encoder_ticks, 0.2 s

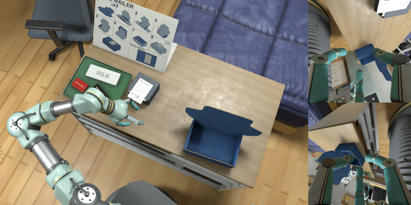R joints 60 84 -47 128 -98 79 50, 397 -302 929, 33 49 -81, -86 51 -4, 30, tips 0 -23 147, 20 11 147, -20 12 146. L joints 57 84 -44 128 127 -80 -85, 398 297 931, 33 -49 -81, 86 51 4, 69, tips 0 43 147, 37 -21 146, -37 -21 146. Torso joints 247. Base. Camera 186 29 2052, 27 21 -94, 61 -79 0
2727,3009,1516,3502,930,2946,2613,30,0,-23,147,20,11,147,-20,12,146,2702,3003,1546,3500,3489,1141,1079,69,0,43,147,37,-21,146,-37,-21,146,247,0,0,2048

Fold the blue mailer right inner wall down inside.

2729,3000,1515,3498,923,2952,2614,30,0,-23,147,20,11,146,-21,11,146,2700,2999,1544,3492,3489,1140,1075,70,0,43,147,37,-21,146,-37,-21,146,247,0,0,2048
